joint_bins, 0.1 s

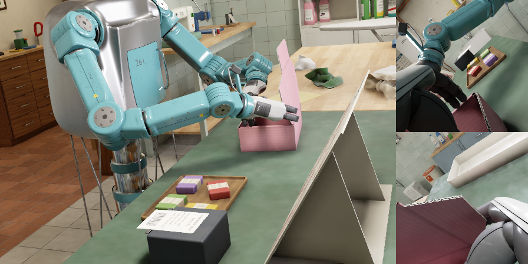R joints 37 30 -33 87 75 -42 56, 572 -87 124, -1 96 -30, 95 -8 -30, 59, tips 15 11 124, 21 83 125, 4 87 126. L joints 41 13 -43 86 75 -58 -48, 471 -61 73, 7 -42 -91, -12 90 -42, 57, tips 15 -11 125, 21 -83 125, 4 -83 125. Torso joints 350. Base. Camera 933 -1423 501, -40 87 -29, 92 38 -13

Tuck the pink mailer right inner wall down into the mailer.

128 128 128 128 128 128 128 117 128 128 128 128 128 128 128 127 128 128 128 128 128 128 128 128 112 128 128 128 128 128 128 128 128 128 128 128 128 128
